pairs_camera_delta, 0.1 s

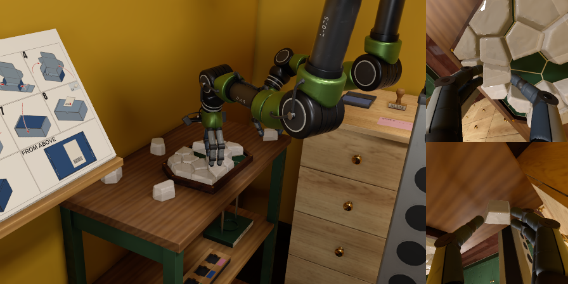R 192 -37 1562, 4 97 23, 92 -12 37, 46, tips 0 -32 145, 12 31 147, -12 31 147. L -1 46 1322, 3 98 18, -26 -17 95, 44, tips 0 31 146, 12 -30 147, -12 -30 147. Base. Camera 641, 4 -91 -42

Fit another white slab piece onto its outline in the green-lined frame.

R: position x=+0 y=+0 z=+0 rotation rx=+0.0 ry=+0.0 rz=+0.0 grip=-8 thumb thumb_x=+0 thumb_y=+3 thumb_z=+0 index index_x=+0 index_y=-6 index_z=+0 middle middle_x=+0 middle_y=-3 middle_z=+0 | L: position x=+1 y=+0 z=-5 rotation rx=-2.5 ry=+0.3 rz=-0.8 grip=+3 thumb thumb_x=+0 thumb_y=+2 thumb_z=+0 index index_x=+0 index_y=-2 index_z=+0 middle middle_x=+0 middle_y=-2 middle_z=+0 | base forward=+0 left=+0 turn_left=+0.0
